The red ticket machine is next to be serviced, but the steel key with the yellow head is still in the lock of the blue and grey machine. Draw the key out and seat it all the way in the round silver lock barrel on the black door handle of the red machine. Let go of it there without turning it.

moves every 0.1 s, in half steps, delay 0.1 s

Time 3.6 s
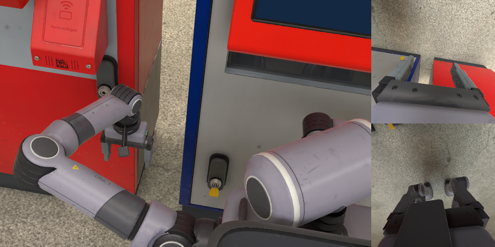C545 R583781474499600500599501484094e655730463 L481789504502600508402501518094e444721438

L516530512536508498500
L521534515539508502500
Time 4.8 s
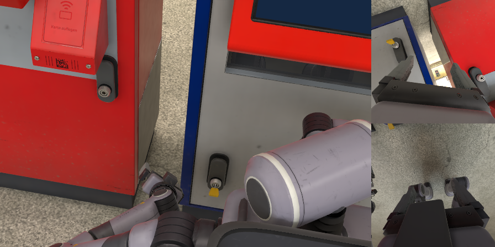C545 R583781474499600500599501484094e655731463 L501823516492553585420446526094e452788422

L554570524531524540500
L556570521528526538500
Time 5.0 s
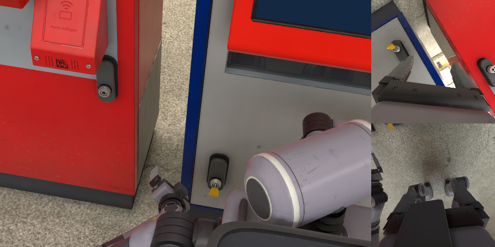C545 R583781474499600500599501484094e655731463 L507830519492541591430432524094e459796421

L556572521526528538500e555538514
L558574523524528539500e553530526
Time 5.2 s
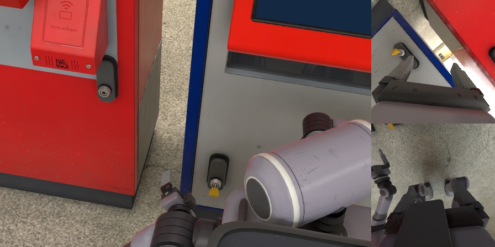C545 R583781474499600500599501484094e655731463 L514837522497529595443421522094e466802420

L560574521522530539500
L560572519520532539500
